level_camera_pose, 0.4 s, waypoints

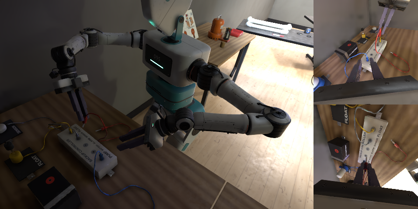R -263 566 585, 30 85 -44, 54 23 81, 14. L -90 584 475, -82 57 3, 4 0 100, 32. Base. Camera 762, 4 63 77, 100 -7 0
R434642396530585456554523581014 L478646369418557503504500600032 B500500500

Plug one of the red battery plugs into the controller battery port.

R441651385540576450571508570000
